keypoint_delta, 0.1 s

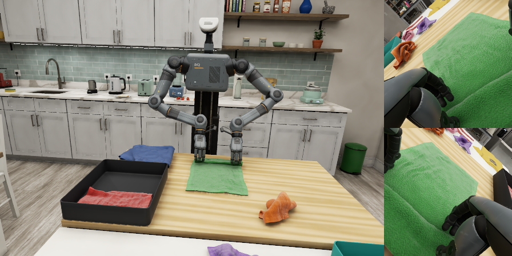R 77 568 1325, 1 99 11, -7 12 -99, 26, tips 17 24 123, 25 66 124, 6 67 124, -15 70 121. L 262 568 1297, 2 100 9, 7 -9 99, 28, tips 17 -25 124, 26 -69 125, 6 -69 125, -15 -69 121. Base. Camera 1388, 1 28 96, 100 -3 0

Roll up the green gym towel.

R500508501499501495499500504t500506499i500499500m500500501r500500500 L501508499498500498498500507t500500500i500500500m500500500r500500500
